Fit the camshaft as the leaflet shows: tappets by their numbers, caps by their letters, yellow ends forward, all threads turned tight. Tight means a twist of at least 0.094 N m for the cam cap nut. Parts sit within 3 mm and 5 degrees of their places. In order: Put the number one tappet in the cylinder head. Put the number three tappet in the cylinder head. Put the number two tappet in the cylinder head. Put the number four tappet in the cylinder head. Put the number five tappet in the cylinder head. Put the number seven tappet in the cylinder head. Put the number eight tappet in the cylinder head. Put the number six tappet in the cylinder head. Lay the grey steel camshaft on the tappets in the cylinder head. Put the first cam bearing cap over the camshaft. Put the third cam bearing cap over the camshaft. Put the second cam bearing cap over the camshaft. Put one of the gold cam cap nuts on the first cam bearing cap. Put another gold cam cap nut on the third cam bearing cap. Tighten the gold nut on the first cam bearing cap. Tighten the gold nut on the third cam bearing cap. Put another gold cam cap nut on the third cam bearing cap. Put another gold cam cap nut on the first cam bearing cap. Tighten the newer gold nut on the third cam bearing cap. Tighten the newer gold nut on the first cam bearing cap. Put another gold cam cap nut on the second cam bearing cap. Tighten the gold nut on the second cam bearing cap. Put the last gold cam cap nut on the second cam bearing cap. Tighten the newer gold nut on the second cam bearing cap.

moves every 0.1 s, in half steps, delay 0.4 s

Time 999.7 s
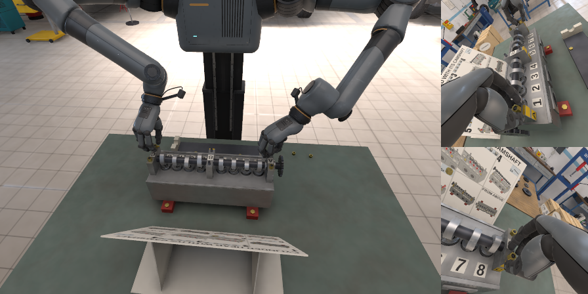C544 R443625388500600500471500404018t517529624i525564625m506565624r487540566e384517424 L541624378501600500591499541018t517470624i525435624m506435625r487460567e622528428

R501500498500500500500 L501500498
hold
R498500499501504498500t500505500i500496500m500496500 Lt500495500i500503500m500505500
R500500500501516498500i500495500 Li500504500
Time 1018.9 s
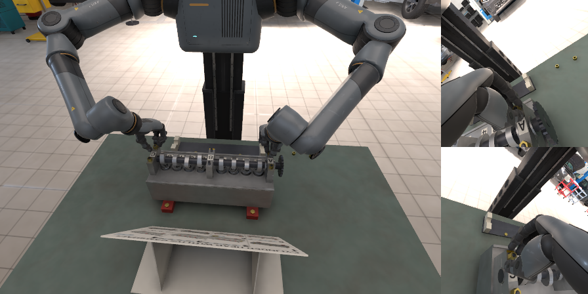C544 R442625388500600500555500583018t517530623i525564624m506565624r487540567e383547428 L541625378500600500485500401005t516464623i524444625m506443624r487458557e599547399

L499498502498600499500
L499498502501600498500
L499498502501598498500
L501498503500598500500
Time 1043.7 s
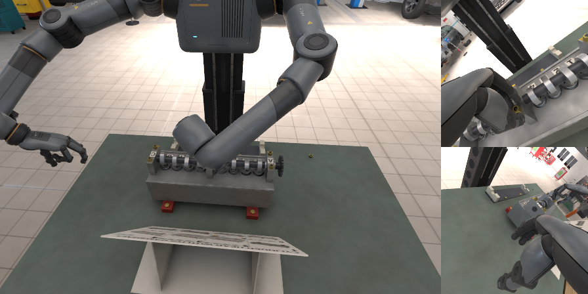C544 R375628374500600500597500525072t517502624i528591625m506591625r487540567e378547438 L491623368501600500507500400019t517471624i525436625m506436625r487460566e556551384

L500500504497396501500
L498502503499406502500
L498502503499414502500
L498502503499430502500
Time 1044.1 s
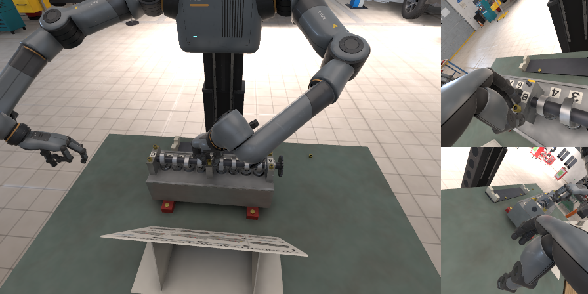C544 R375628374500600500597500525072t517502624i528591625m506591625r487540567e378547438 L491623368501600500579499438019t517471624i525436625m506436625r487460566e578554389

L499500502499454502500
L499500502500472500500
L499500502500480500500e503498502
L495500504500482500500e509534517
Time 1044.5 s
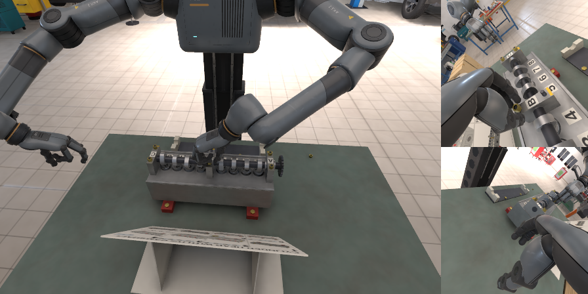C544 R375627374500600500597500525072t517502624i528591625m506591625r487540567e378547438 L491624368501600500600499503019t517471624i525436625m506436625r487460566e592550394

L494500506500482500500e512572535
L491498507499484502500e506622564
L498498499499480502500e494646589
L508502495498476499500e482622585
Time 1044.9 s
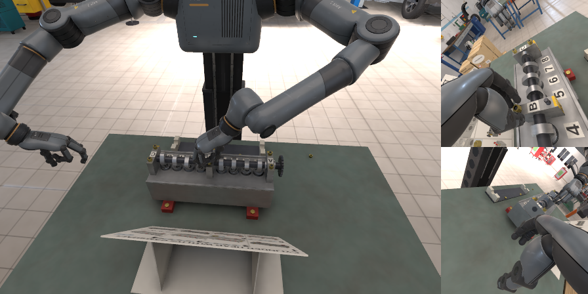C544 R375628374500600500597500525072t517502624i528591625m506591625r487540567e378547438 L491624368500600500597500525019t517471624i525436625m506436625r487460566e594546394

L504502498498478499500e473592570
L498500499498480499500e464578565
L500498500501486498500e471552545
L500498500
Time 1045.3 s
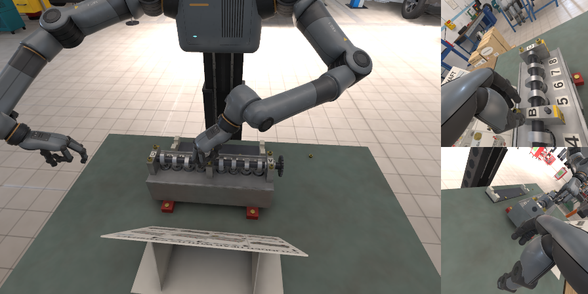C544 R375627374500600500597500525072t517502624i528591625m506591625r487540567e378547438 L490624369499600500592501539019t517471624i525436625m506436625r487460566e595569408

L500500500498500499500
hold
Lt500499500i500501500m500501500
Lt500495500i500505500m500505500e495506504
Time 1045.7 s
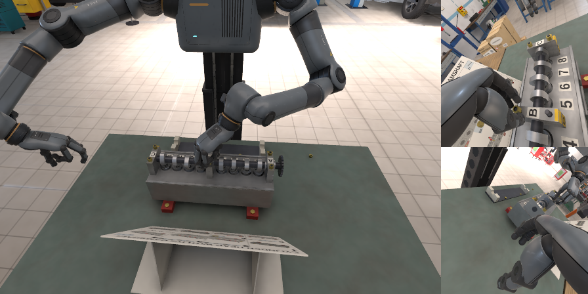C544 R375628374500600500597500525072t517502624i528591625m506591625r487540567e378547438 L491624369500600501586500551019t517471624i525436625m506436625r487460566e589586421

L499500502500502500500
L500502500500504500500t500495500i499505500m500505500e491510511
L500502500500504500500t500495500i500504500m500505500e488514512
L500500500500504500500t500497499i500502499m500501499e493508508
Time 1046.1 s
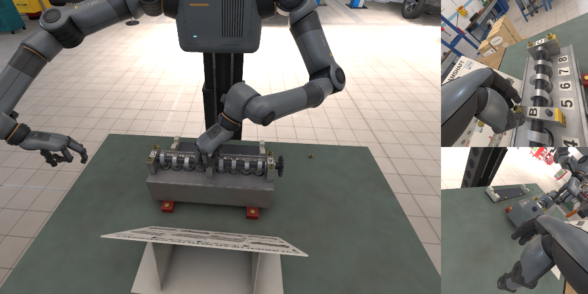C544 R375628374500600500597500525072t517502624i528591625m506591625r487540567e378547438 L491624368500600500586500551018t517470624i525436625m506436625r487460566e589586421

L500500500500506500500t501493497i500503498m500502498r500500498
L500500500500512500500t501491497i500503499m500503498r500500497
L500500500500520500500t501493498m500502499
L500500500500548500500i500503499m500502499r500500497
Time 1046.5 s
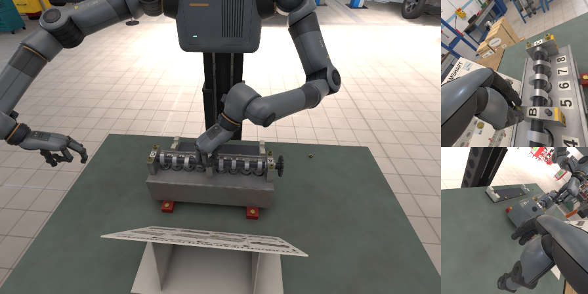C544 R375628374500600500597500525072t517502624i528591625m506591625r487540567e378547438 L491624368500600500587500549007t517466624i525442625m506442625r487460566e587588424

L500500500500582500500t500493498r500500497
L501500498500602500500t500492498i500504499m500504499
L501500498502606501500t500491497r500500497
L499500497502606501500t500490497i500505499m500505499
